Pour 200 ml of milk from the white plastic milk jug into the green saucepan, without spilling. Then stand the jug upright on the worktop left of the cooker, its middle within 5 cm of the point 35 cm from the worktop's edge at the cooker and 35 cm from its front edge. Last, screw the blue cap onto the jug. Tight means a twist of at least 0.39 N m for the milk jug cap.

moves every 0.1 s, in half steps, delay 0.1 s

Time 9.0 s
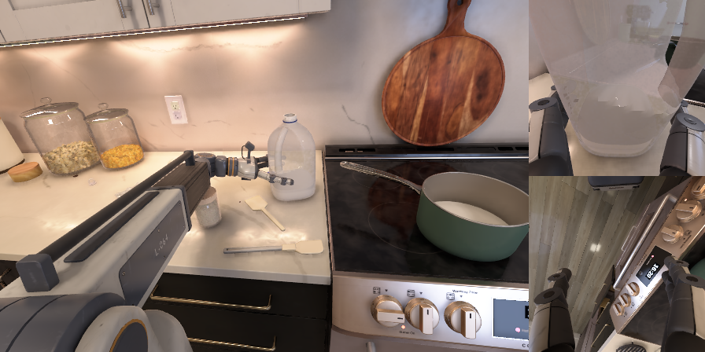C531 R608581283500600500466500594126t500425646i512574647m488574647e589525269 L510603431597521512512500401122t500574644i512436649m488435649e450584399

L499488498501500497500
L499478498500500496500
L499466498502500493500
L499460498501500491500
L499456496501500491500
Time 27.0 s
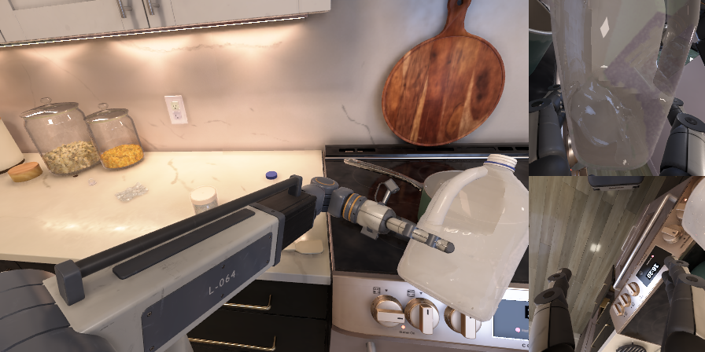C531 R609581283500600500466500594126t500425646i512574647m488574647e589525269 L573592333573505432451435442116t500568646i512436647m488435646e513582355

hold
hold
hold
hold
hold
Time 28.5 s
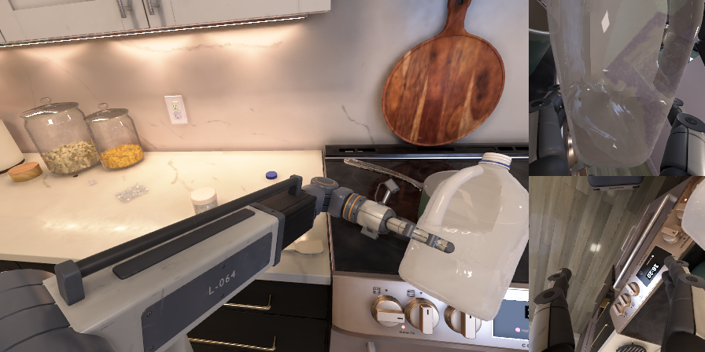C531 R609581283500600500466500594126t500425646i512574647m488574647e589525269 L573592333573505432451435442116t500568646i512436647m488435645e513582355

hold
hold
hold
hold
hold
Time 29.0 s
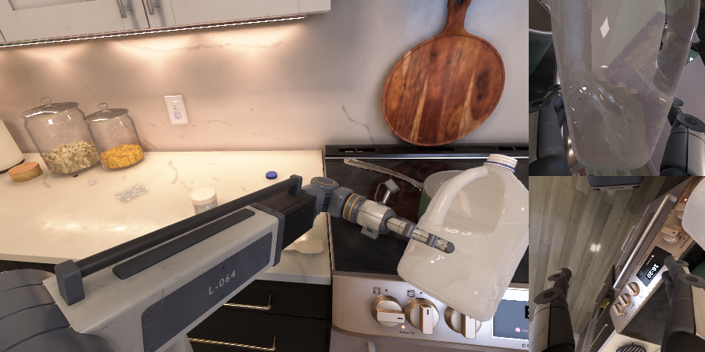C531 R609581283500600500466500594126t500425646i512574647m488574647e589525269 L573592333573505432451435442116t500568646i512436647m488435646e513582355

hold
hold
hold
hold
hold
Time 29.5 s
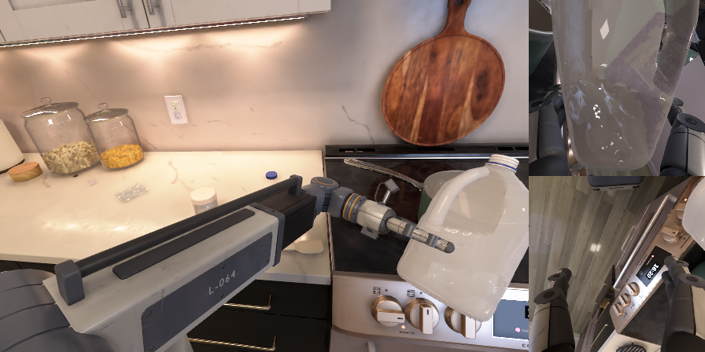C531 R609581283500600500466500594126t500425646i512574647m488574647e589525269 L573592333573505432451435442116t500568646i512436647m488435646e513582355

hold
hold
hold
hold
hold
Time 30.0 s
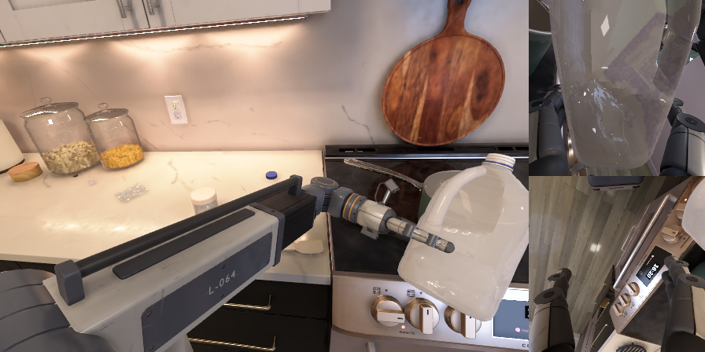C531 R609581283500600500466500594126t500425646i512574647m488574647e589525269 L573592333573505432451435442116t500568646i512436647m488435646e513582355

hold
hold
hold
hold
hold
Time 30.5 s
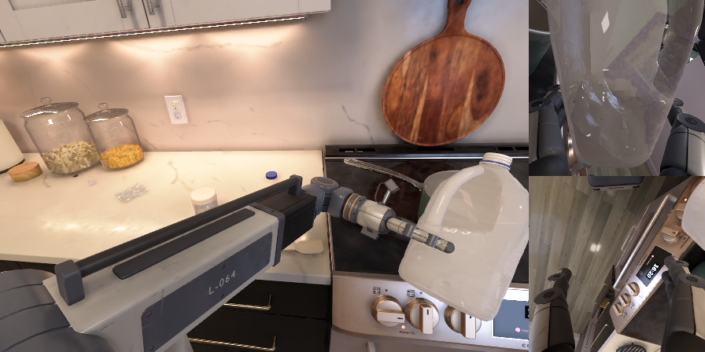C531 R609581283500600500466500594126t500425646i512574647m488574647e589525269 L573592333573505432451435442116t500568646i512436647m488435645e513582355

hold
hold
hold
hold
hold
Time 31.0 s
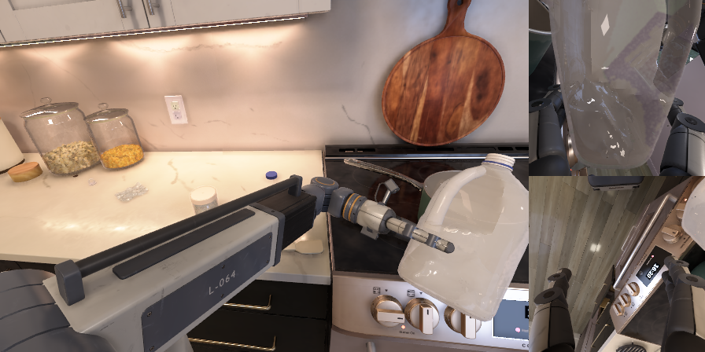C531 R609581283500600500466500594126t500425646i512574647m488574647e589525269 L573592333573505432451435442116t500568646i512436647m488435646e513582355

hold
hold
hold
hold
hold
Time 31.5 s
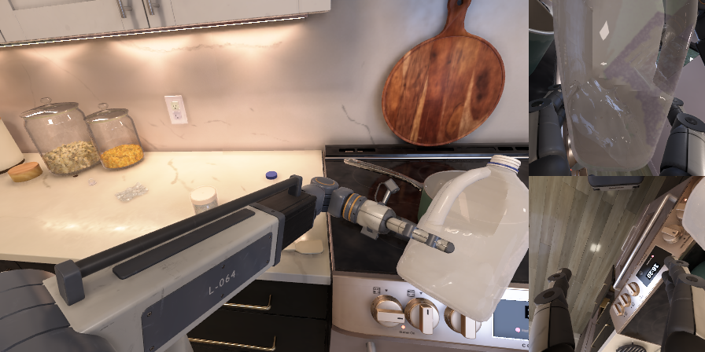C531 R609581283500600500466500594126t500425646i512574647m488574647e589525269 L573592333573505432451435442116t500568646i512436647m488435646e513582355

hold
hold
hold
hold
hold
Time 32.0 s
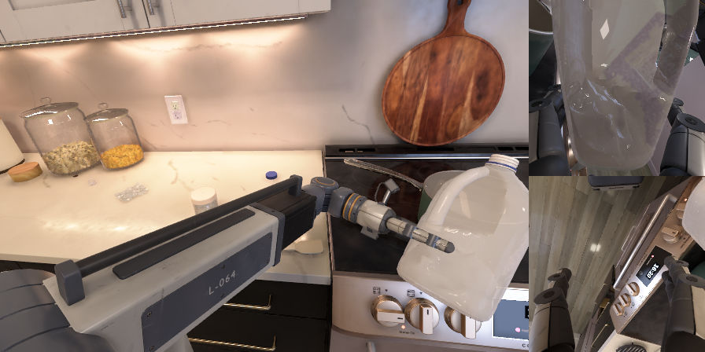C531 R609581283500600500466500594126t500425646i512574647m488574647e589525269 L573592333573505432451435442116t500568646i512436647m488435646e513582355

hold
hold
hold
hold
hold
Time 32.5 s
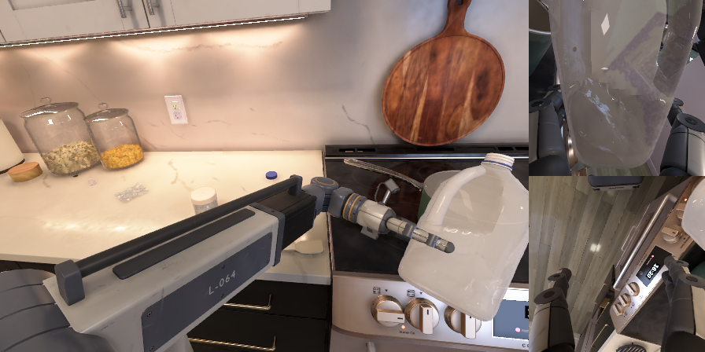C531 R609581283500600500466500594126t500425646i512574647m488574647e589525269 L573592333573505432451435442116t500568646i512436647m488435645e513582355

hold
hold
hold
hold
hold
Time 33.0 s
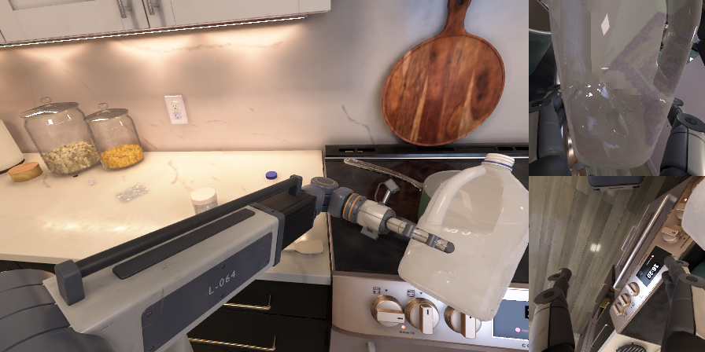C531 R609581283500600500466500594126t500425646i512574647m488574647e589525269 L573592333573505432451435442116t500568646i512436647m488435645e513582355

hold
hold
hold
hold
hold
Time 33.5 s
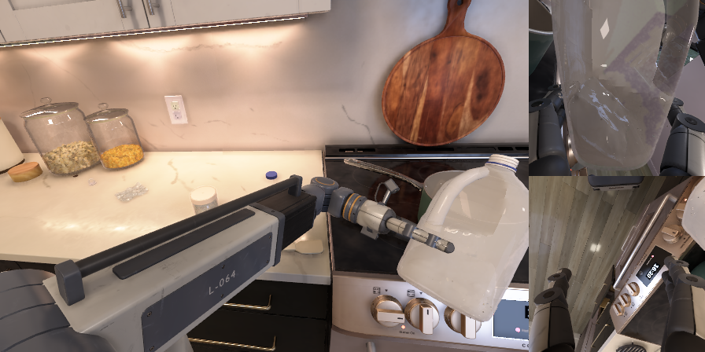C531 R609581283500600500466500594126t500425646i512574647m488574647e589525269 L573592333573505432451435442116t500568646i512436647m488435646e513582355

hold
hold
hold
hold
hold
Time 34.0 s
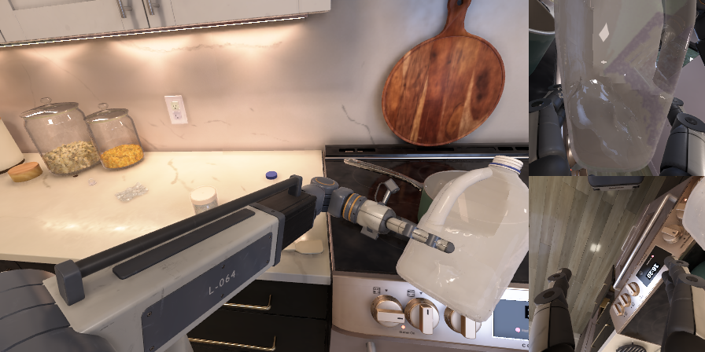C531 R609581283500600500466500594126t500425646i512574647m488574647e589525269 L573592333573505432451435442116t500568646i512436647m488435646e513582355

hold
hold
hold
hold
hold
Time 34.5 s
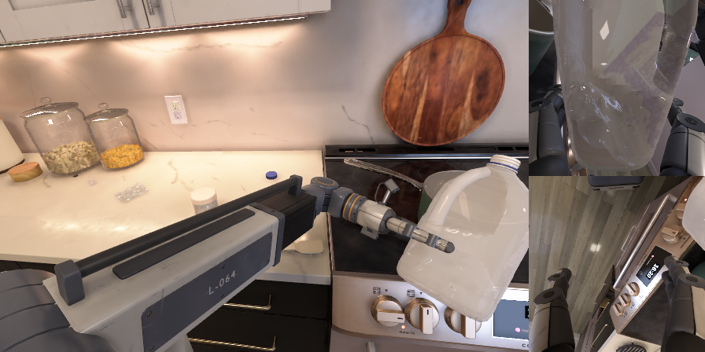C531 R609581283500600500466500594126t500425646i512574647m488574647e589525269 L573592333573505432451435442116t500568646i512436647m488435646e513582355

hold
hold
hold
hold
hold
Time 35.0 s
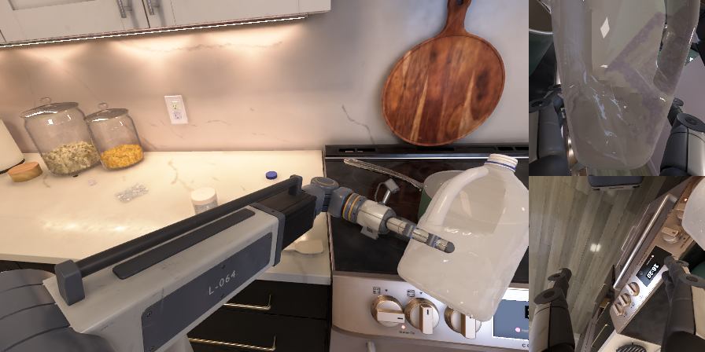C531 R609581283500600500466500594126t500425646i512574647m488574647e589525269 L573592333573505432451435442116t500568646i512436647m488435645e513582355

hold
hold
hold
hold
L494494500499498498500
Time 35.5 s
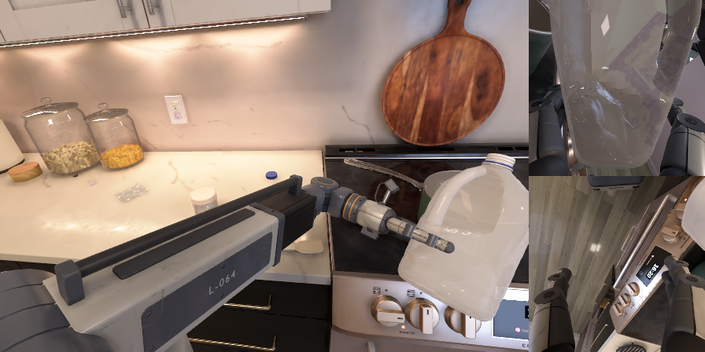C531 R609581283500600500466500594126t500425646i512574647m488574647e589525269 L573592333573505432451435442116t500568646i512436647m488435645e513582355

L489494504
L481492512500498496500
L475490518500496494500
L466488524500494494500
L460486529502492495500
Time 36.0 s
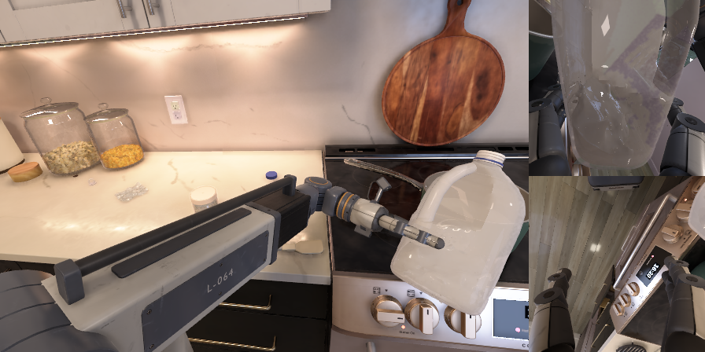C531 R609581283500600500466500594126t500425646i512574647m488574647e589525269 L570591336575503434450437441116t500568646i512436647m488435645e509582357

L453484538504490494500
L446482543505490491500
L441480547506490493500
L440480549507488495500
L439480552508488493500
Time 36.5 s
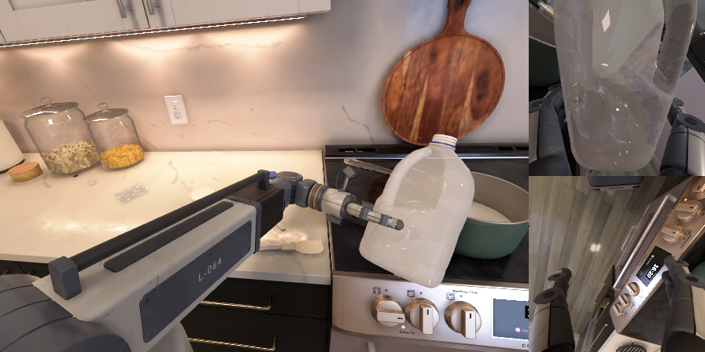C531 R609581283500600500466500594126t500425646i512574647m488574647e589525269 L557588347581501441452442434116t500568646i512436647m488435646e496580362

L439480552508488493500
L439482554507488495500
L439482552507488495500
L439482552509488494500
L439482552509488494500
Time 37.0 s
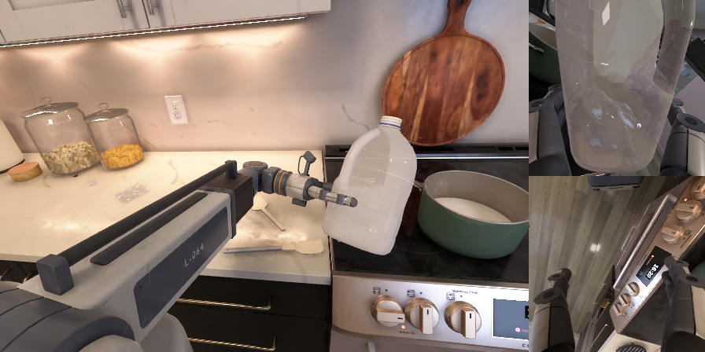C531 R609581283500600500466500594126t500425646i512574647m488574647e589525269 L541584362587501451458449425116t500568646i512436647m488435646e480577369

L439482554509488494500
L441484553509488494500
L441486551509488494500
L439488552509488494500
L439488552509486496500
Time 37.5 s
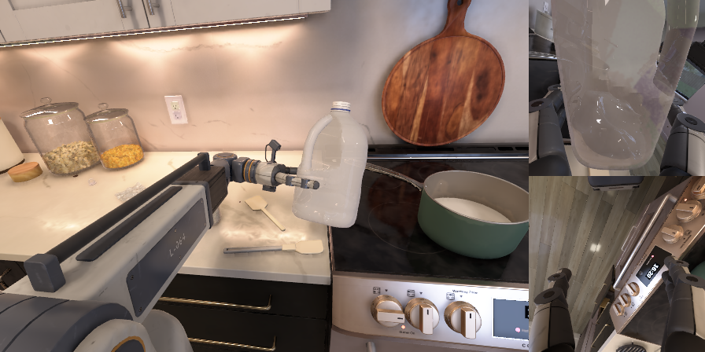C531 R609581283500600500466500594126t500425646i512574647m488574647e589525269 L525581378592501461465458416116t500568646i512436647m488435645e464575377

L441490553507486497500
L441494551509488496500
L439496552509488496500
L439498552509486496500
L439498552509486496500
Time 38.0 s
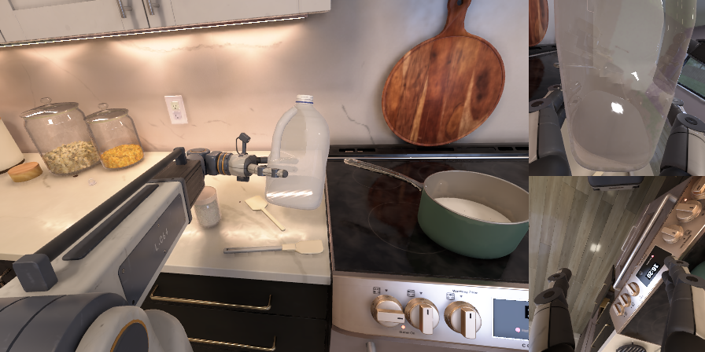C531 R609581283500600500466500594126t500425646i512574647m488574647e589525269 L508580393596501473475466409116t500569646i512436647m488435646e449574385

L439500552509488496500
L438502550509488496500
L438504550510486498500
L440506549510486498500
L440508549510486498500
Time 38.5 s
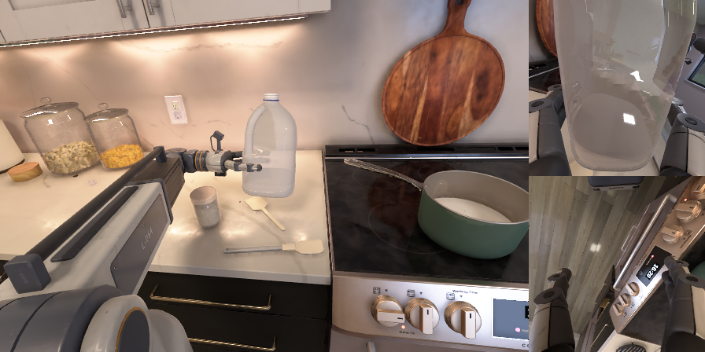C531 R609581283500600500466500594126t500425646i512574647m488574647e589525269 L492582408599501485486475404116t500569646i512436647m488435646e434576392

L437508548510486498500
L437510546510486498500
L438512546510486498500
L438516544511486500500
L437518542511486500500
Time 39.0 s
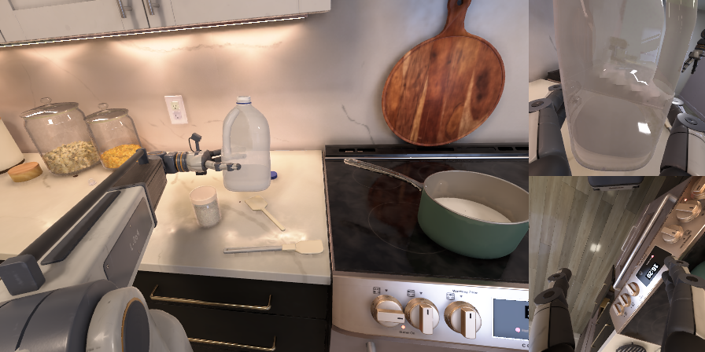C531 R608581283500600500466500594126t500425646i512574647m488574647e589525269 L475586422600501498498484401116t500569646i512436647m488435646e419580399

L439522537511486500500
L441524532511486500500
L448522527511488500500
L453520523509488501500
L463516516507490502500
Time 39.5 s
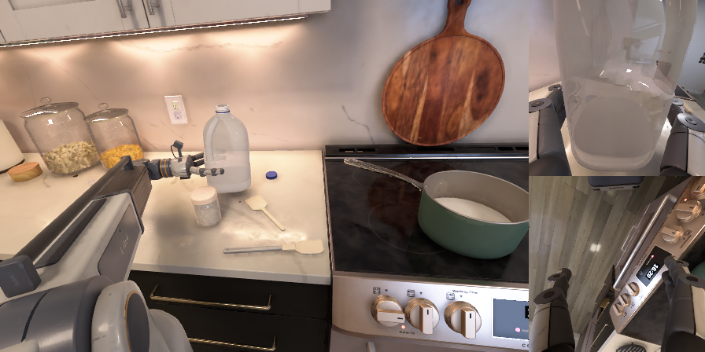C531 R608581283500600500466500594126t500425646i512574647m488574647e589525269 L459593433599501510510494401116t500569646i512436647m488435646e406587403

L471512509506494500500
L481508505504496500500
L486506503504496499500
L492500501
hold
